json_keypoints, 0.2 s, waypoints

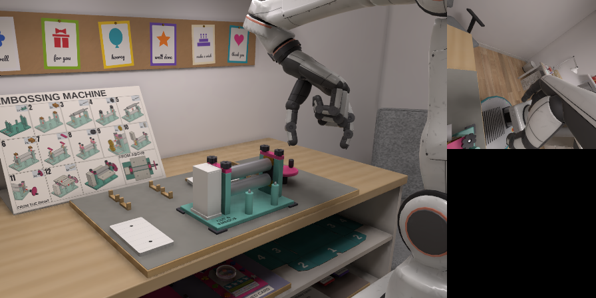R 384 -85 198, -15 18 -97, -76 -65 0, 61, tips 21 10 177, 21 123 178, 9 62 105, -14 57 94, -31 56 85. Base. Camera -160 634 415, 75 -61 -27, -63 -78 2
{"arm": {"points": [402.5, -106.2, 315.1, 414.7, -58.2, 198.5, 353.4, -111.2, 198.5], "thumb": [21.0, 10.1, 176.6], "index": [21.0, 123.1, 177.6], "middle": [9.2, 61.9, 105.5], "ring": [-13.9, 57.1, 94.0], "little": [-30.6, 55.6, 84.8]}, "base": [0.0, 0.0, 0.000]}

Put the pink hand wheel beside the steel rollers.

{"arm": {"points": [421.7, -125.2, 310.0, 419.3, -76.2, 193.2, 374.6, -143.7, 193.9], "thumb": [21.2, 10.3, 176.5], "index": [21.1, 122.8, 177.6], "middle": [9.2, 61.9, 105.6], "little": [-30.3, 55.6, 85.0]}, "base": [0.3, -0.6, -0.001]}
